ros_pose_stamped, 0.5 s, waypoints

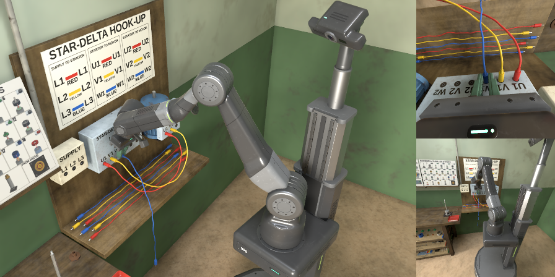R 253 -614 974, 6 -36 -93, 99 16 0, 11. Base. Camera 939 465 1903, -60 -56 -57, -68 73 0
pose: {position: {x: 0.2526, y: -0.6142, z: 0.9740}, orientation: {x: 0.638, y: 0.748, z: -0.119, w: 0.142}}
gripper: {position: 0.0113}
base: {forward: 0.0000, left: 0.0000, turn_left: 0.000}

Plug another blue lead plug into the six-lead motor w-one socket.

pose: {position: {x: 0.2521, y: -0.6160, z: 0.9741}, orientation: {x: 0.637, y: 0.747, z: -0.122, w: 0.145}}
gripper: {position: 0.0263}
base: {forward: 0.0000, left: -0.0001, turn_left: 0.000}
